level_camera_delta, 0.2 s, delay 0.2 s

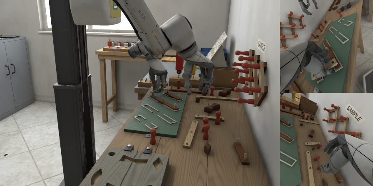R 195 272 827, 0 100 0, 87 0 50, 46, tips 14 20 134, 26 82 136, 7 82 135, -11 44 71. L 85 390 1189, 3 100 0, -50 2 87, 18, tips 16 -32 134, 26 -66 136, 7 -66 136, -11 -46 60. Camera 1275, 0 33 95, 100 0 0

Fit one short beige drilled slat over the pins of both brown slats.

R500500500500500500499t500500500i500500500m500500500r500500500 L500513500500500499485t501489497i498507498m500506498r500501501
